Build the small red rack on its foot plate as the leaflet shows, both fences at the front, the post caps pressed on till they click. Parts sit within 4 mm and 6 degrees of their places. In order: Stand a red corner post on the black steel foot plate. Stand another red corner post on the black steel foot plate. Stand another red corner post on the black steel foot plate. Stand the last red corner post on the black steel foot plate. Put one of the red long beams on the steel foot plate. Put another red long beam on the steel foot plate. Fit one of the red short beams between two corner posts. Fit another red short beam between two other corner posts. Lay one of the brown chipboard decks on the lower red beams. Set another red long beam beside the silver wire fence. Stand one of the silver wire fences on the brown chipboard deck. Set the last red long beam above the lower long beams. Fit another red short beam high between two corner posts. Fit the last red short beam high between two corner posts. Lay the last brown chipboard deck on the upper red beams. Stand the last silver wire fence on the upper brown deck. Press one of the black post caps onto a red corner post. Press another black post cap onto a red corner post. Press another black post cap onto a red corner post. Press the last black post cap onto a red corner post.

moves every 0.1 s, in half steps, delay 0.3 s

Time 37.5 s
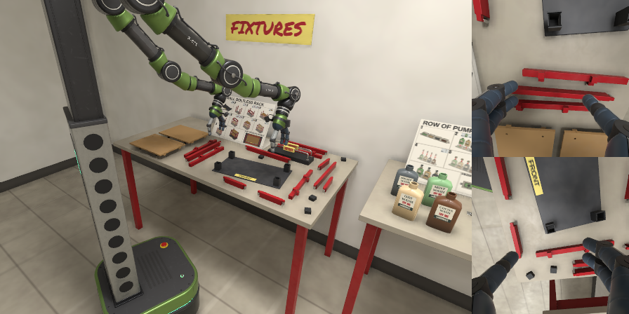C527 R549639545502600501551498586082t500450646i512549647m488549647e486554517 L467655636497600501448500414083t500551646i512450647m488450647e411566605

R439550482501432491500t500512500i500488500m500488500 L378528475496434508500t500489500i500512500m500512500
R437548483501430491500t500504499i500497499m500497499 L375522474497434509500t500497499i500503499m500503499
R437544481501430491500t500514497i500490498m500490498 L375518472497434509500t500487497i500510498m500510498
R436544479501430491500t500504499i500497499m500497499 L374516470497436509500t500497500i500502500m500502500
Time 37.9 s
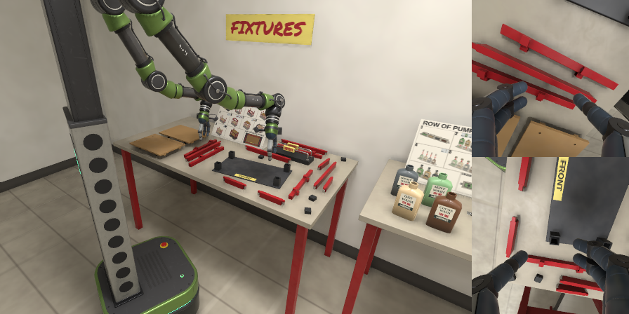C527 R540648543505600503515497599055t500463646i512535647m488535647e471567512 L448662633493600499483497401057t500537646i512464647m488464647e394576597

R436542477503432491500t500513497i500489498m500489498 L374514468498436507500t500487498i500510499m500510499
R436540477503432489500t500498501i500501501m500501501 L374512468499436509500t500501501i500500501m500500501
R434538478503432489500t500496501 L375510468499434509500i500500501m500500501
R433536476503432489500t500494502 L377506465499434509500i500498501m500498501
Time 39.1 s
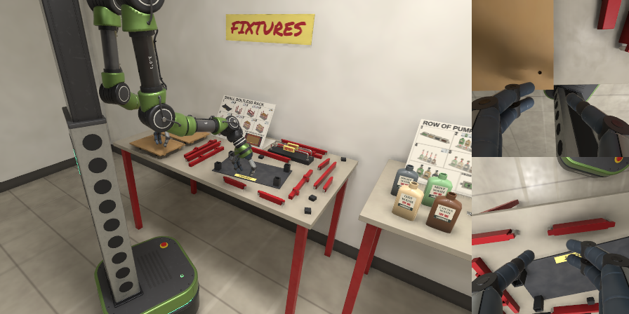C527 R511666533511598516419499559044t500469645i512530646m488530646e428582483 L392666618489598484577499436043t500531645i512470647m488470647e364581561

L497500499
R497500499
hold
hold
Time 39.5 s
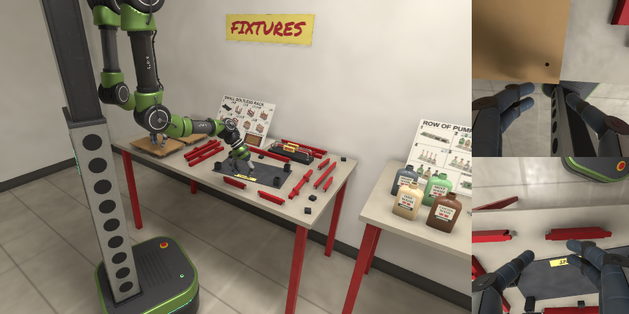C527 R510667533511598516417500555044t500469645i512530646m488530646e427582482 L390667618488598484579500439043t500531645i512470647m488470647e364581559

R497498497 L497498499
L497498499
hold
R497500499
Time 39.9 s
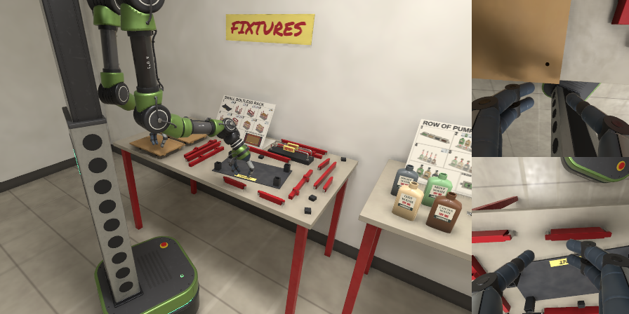C527 R509667533511598516417500556044t500469645i512530646m488530646e427582482 L390667617488598484579500439043t500531645i512470647m488470647e364581559

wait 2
R497498499
hold
B506497500
B516491501
B527486502
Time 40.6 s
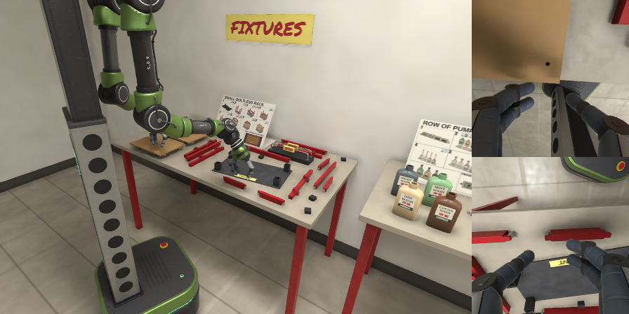C527 R509667533511598516417500556044t500469645i512530646m488530646e427582481 L390666617488598484579500439043t500531645i512470647m488470647e364581559

L508500499501500502500 B536481502
B544477502
B551473502
B555471503
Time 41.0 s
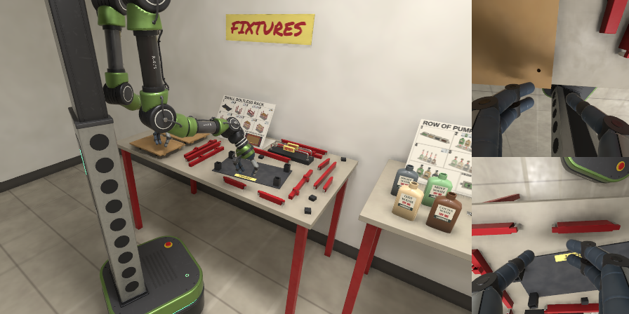C527 R520666534511598516417500555044t500469645i512530646m488530646e439582483 L400666618488598484580499439043t500531645i512470647m488470647e375581560

B557470503
B557470503
B555471503
B551473503
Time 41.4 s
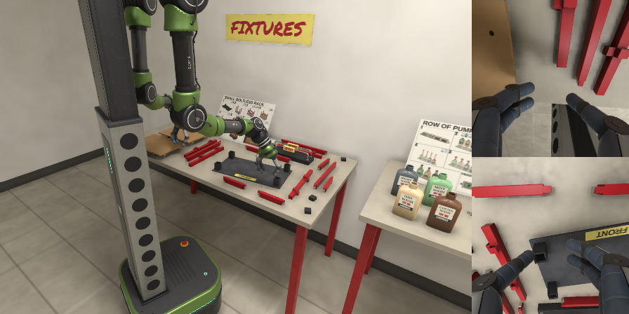C527 R547667538510598516416500555044t500469645i512530646m488530646e465582486 L427666621488598484580500440043t500531645i512470647m488470647e401581562

B545476502
B537480502
B528485501
B518491501
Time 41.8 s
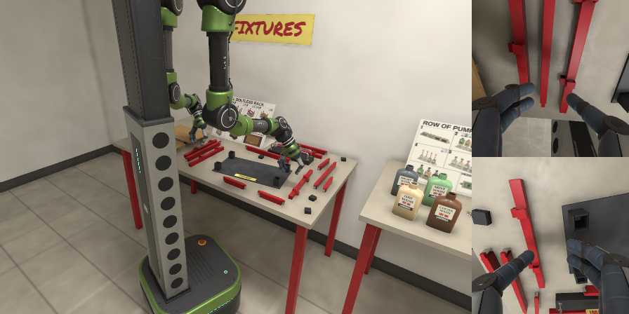C527 R572667542510598517416500554044t500469645i512530646m488530646e491582489 L451667624488598484580500441043t500531645i512470647m488470647e426581565

B508496501
hold
hold
hold
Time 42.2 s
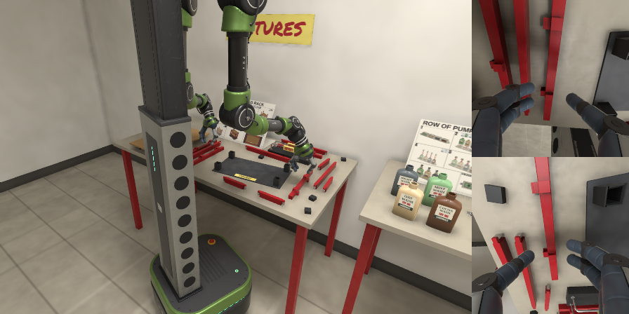C527 R582667544510598517416499554044t500469645i512530646m488530646e500582490 L461666625488598484581501441043t500531645i512470647m488470647e436581566

hold
hold
hold
hold
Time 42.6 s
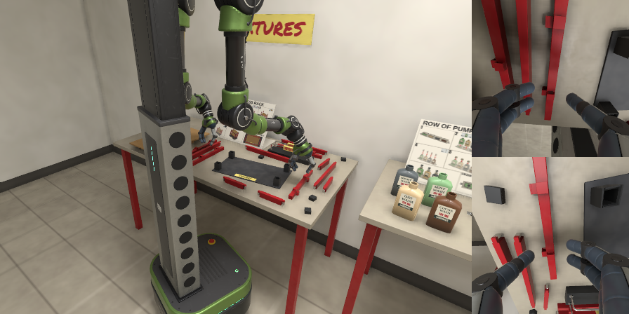C527 R581666544510598517416500554044t500469645i512530646m488530646e500582490 L460666625488598484581500441043t500531645i512470647m488470647e436581566

hold
hold
R500528500t500505500i500495500m500495500 L500528500t500495500i500505500m500505500
R503558501 L502558499
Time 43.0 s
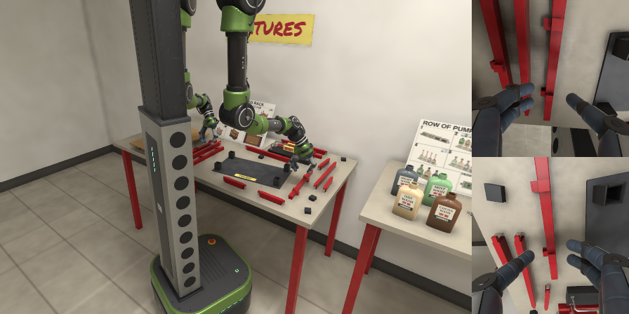C527 R582667544510598517416500554044t500469645i512530646m488530646e500582490 L460666625488598484581500441043t500531645i512470647m488470647e436581566

R503580501t500505500i500495500m500495500 L504580501i500505500m500505500
R503586501t500505500i500495500m500495500 L503586501t500495500i500505500m500505500
R500580500t500505500i500495500m500495500 L502580499i500505500m500505500
R497566499t500505500i500495500m500495500 L500568500501500497500t500495500i500505500m500505500
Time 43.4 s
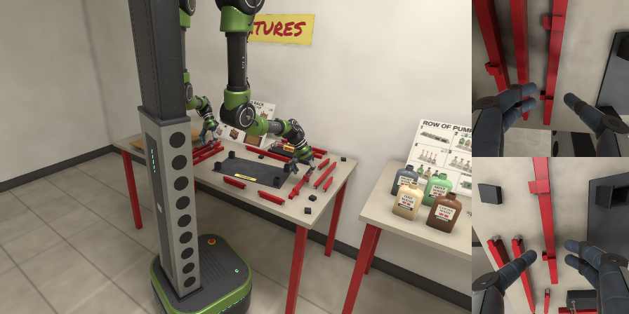C527 R582674544510598517416500554035t500474645i512526646m488526646e503582492 L460674625488598484581500441035t500526645i512474647m488474647e436581569

R497544499t500505500i500495500m500495500 L497544499t500495500i500505500m500505500
Rt500505500i500495500m500495500 L497522499t500495500i500505500m500505500
R500508500501498497500t500505500i500495500m500495500 Lt500495500i500505500m500505500
Rt500499500i500495500m500495500 Lt500501500i500505500m500505500
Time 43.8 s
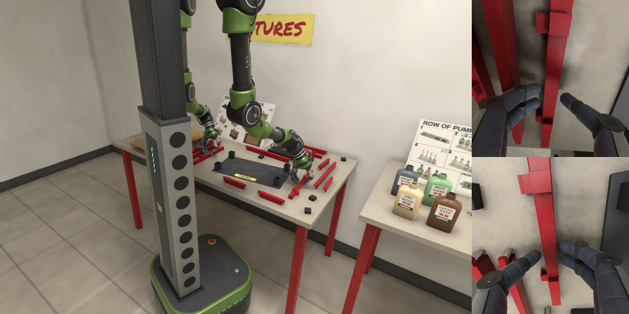C527 R582685544510598516416500554023t500480645i512520646m488520646e508582497 L461685626488598483581500441024t500521645i512480647m488480647e438582576

Rt500499500i500500501m500498500 Lt500501500i500505500m500505500
R499498498500500500500t500510496i500493497m500493497 Lt500494498i500504499m500504499
Rt500522490i500486494m500486494 L499498498t500482493i500510496m500510496
R499492498t500528485i500479490m500479490 L499492498t500472487i500517492m500517492
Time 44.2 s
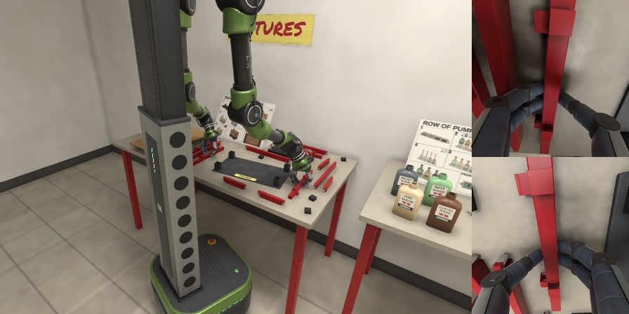C527 R582686544511598517415500553019t500481646i512517647m488516647e508582497 L461686626489598484581499441018t500520646i512484647m488485647e438582576

R499474498t500526487 L499474498t500472485i500520490m500520490
R497450499 L499452498i500522490m500522490
R497416499t500524488i500479491 L497418499t500475487
R497388499503504501500 L501390496
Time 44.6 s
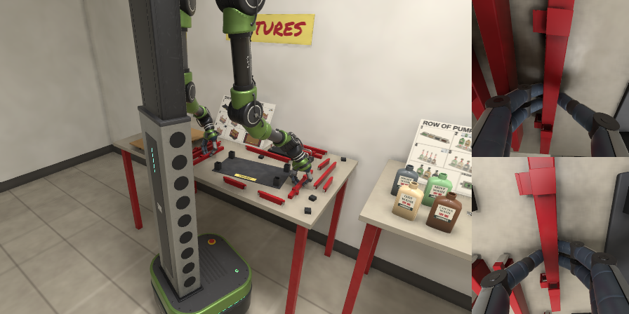C527 R582685544511598517415500553014t500485644i512516646m488516646e508582497 L461685626489598484581500441014t500515644i512484647m488484647e438582575

R496382508513518513500 L522384491496510493500
R490394516523536526500 L546396480492518484500
R489414525533548535500 L565422472490526476500
R489430529537554541500 L572442468489530472500
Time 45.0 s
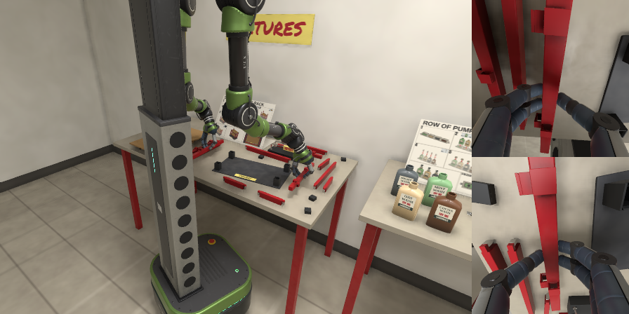C527 R582670544510598518417498556014t500485644i512516646m488516646e502582491 L462670625490598484580499440014t500515644i512484647m488484647e436581568

R489442531540558544500 L574456463490530470500
R487448530540558544500 L575464458491530467500
R487452530538558546500 L573470453493530466500
R487454530538556546500 L572472449493530466500
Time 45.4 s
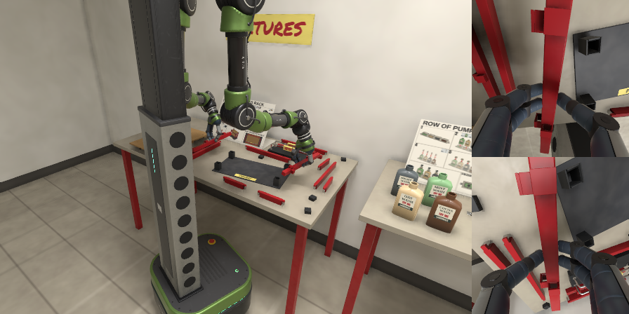C527 R580658549498593535439471573014t500485644i512516646m488516646e502582492 L473659621500598480569485429014t500515644i512484647m488484647e434581567

R487458530538556546500 L571474447495528466500t500476488i500523489m500523489
R487460530538556546500 L572474444494528464500
R485460530537556547500 L569476441496528463500
R485460530537556547500 L568476438498528461500
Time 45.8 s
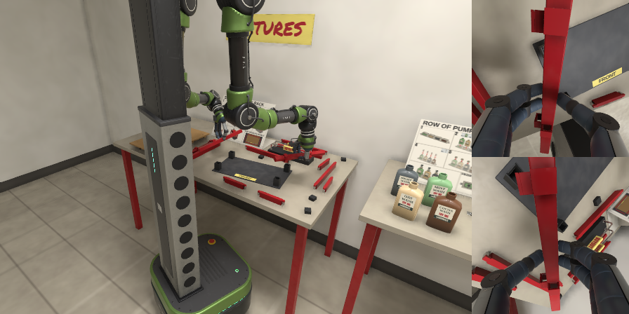C527 R577651555491582557474443578014t500485644i512516646m488515646e505582493 L485655613514596475552472420014t500515644i512484647m488484647e432581567

R485460530537556547500 L563476437499526460500
R484460528537556549500 L561474436499524460500
R486460528537554549500 L558472432501522460500
R486460528535554549500 L555472431501522458500
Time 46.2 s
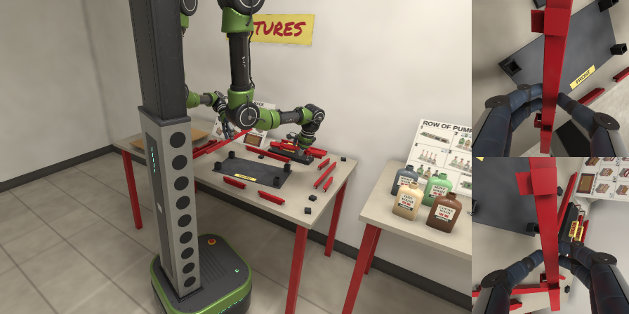C527 R575644560493566575515427566014t500485644i512516646m488515646e505582493 L497651603529591471532462413014t500515644i512484647m488484647e429580567

R487462530535552549500 L550472429503522457500
R487462530536552551500 L546470428505520456500
R484464528536552551500 L539470428506518454500
R484464528536552551500 L532468426506516454500
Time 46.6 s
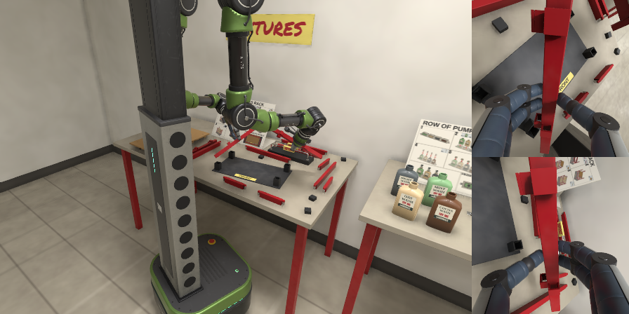C527 R573638566502549587552425540014t500485644i512516646m488515646e503582492 L507647592544583467512458410014t500515644i512484647m488484647e425580566

R485464526536552551500 L526468426505514452500
R487466525537550553500 L520466426506514449500
R489470525537550553500 L515466425508512449500
R489474523537550555500 L511466425510512446500
